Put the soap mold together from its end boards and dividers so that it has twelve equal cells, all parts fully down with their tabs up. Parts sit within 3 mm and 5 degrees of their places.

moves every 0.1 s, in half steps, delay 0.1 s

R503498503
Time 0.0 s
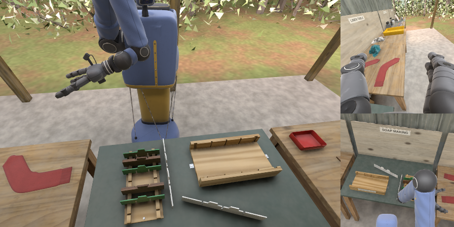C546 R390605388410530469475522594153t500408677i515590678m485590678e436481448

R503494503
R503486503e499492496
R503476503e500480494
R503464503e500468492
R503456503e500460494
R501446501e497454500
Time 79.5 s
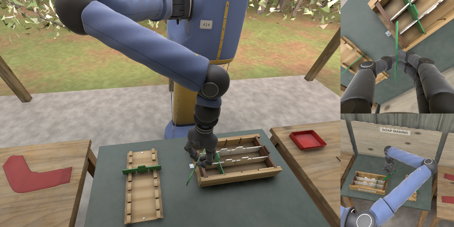C546 R533650327504600492586492449000t500488676i515508678m485509678e436530379

R599494547500462500500
R599496547500462500500
R600498548497462500500e567496472
R600498548497462500500e572494474
R599498547499462499500e576498475
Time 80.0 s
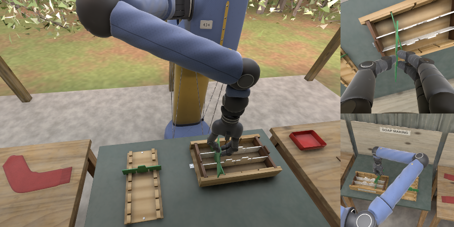C546 R559650339506600493598493481000t500488676i515508678m485509678e454529371

R596504547500462500500e574504477
R591512544499464499500e569508479
R568524535499472499500
R542530521500480500500
R518530510
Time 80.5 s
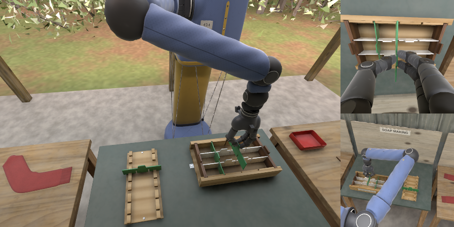C546 R580653348508599494599493510000t500488676i515508678m485509678e473529366

R507524504
R501514501499500499500
hold
hold
hold
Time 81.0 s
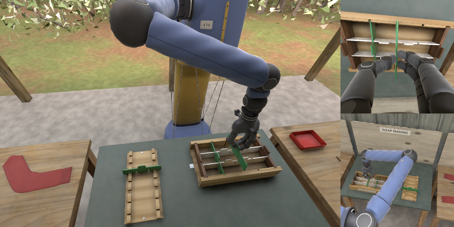C546 R582658349508599494599492514000t500488676i515508678m485509678e476533365

hold
hold
Rt500518492i500484493
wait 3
R501500504503504500500
R501502504504506499500
R501504504503504500500
R501506501
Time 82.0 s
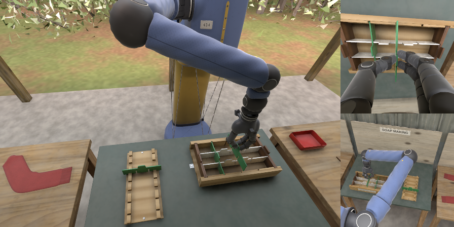C546 R582659350509600496599492512000t500488676i515508678m485509678e475534365

R503508503
R503508503
R503506506
R500504506
R500504506
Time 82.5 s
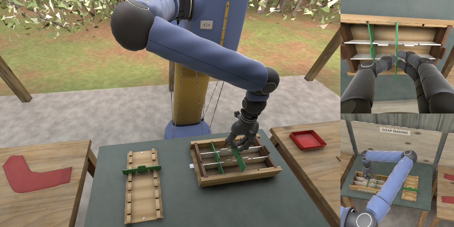C546 R582661350508600496599492511000t500488676i515508678m485509678e476536364

R501506504503500500500
R503508500506500500500
R503508497507500502500
R503508497507500502500
R501508499
